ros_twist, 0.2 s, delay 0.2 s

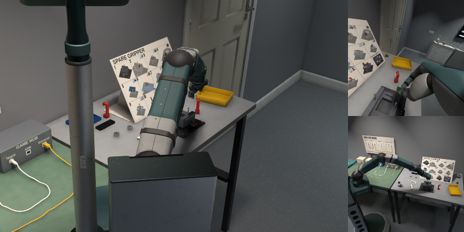R 768 -280 169, 35 25 -90, 60 -80 1, 0, tips 15 40 124, 16 54 125, 6 45 63. Base. Camera -905 156 1017, 85 -19 -49, -18 -98 6

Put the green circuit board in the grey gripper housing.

twist: {linear: {x: 0.026, y: 0.006, z: -0.167}, angular: {x: 0.00, y: 0.00, z: 0.00}}
gripper: {position: 0.000}
thumb: {thumb_x: 0.000, thumb_y: 0.000, thumb_z: 0.000}
index: {index_x: 0.000, index_y: 0.000, index_z: 0.000}
middle: {middle_x: 0.000, middle_y: 0.000, middle_z: 0.000}
cmd_vel: {linear: {x: 0.000, y: 0.000}, angular: {z: 0.00}}
